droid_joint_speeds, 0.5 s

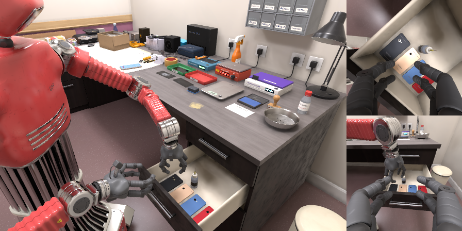R joints 15 47 -41 130 30 -28 99, 456 -58 305, 59 73 -35, 78 -63 0, 54, tips 18 -35 147, 18 35 147, -18 35 146, -18 -35 146. L joints 64 26 -76 89 51 -90 -116, 541 126 167, 8 11 -99, 99 6 9, 40, tips 18 28 147, 18 -28 146, -18 -28 146, -18 28 147. Torso joints 291. Camera 618 -568 874, -10 85 -52, 99 12 0

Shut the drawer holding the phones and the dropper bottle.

[0.00, 0.00, 0.00, 0.00, 0.00, 0.00, 0.00, 0.57, 0.000, 0.000, 0.000, 0.000, 0.000, 0.000, 0.000, 0.000, 0.000, 0.000, 0.000, 0.000, -0.01, 0.05, -0.27, 0.76, -0.13, -0.36, 0.03, 0.68, 0.000, 0.000, 0.000, 0.000, 0.000, 0.000, 0.000, 0.000, 0.000, 0.000, 0.000, 0.000, 0.000]
